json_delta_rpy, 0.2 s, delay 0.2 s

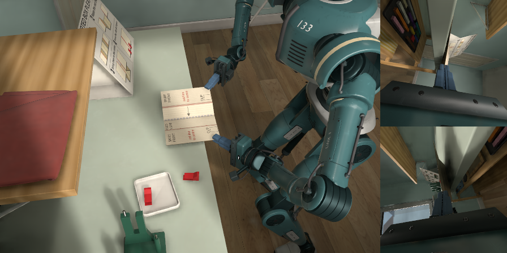R 349 -160 41, 66 74 -15, -1 -19 -98, 0. L 356 76 6, 66 -75 -4, 0 -5 100, 0. Base. Camera 505 904 869, -5 -72 -69, -99 12 -4

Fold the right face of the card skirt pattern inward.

{"right": {"position": {"x": -0.7, "y": 8.4, "z": 4.1}, "rotation": {"roll": 3.6, "pitch": 0.3, "yaw": 0.1}}}
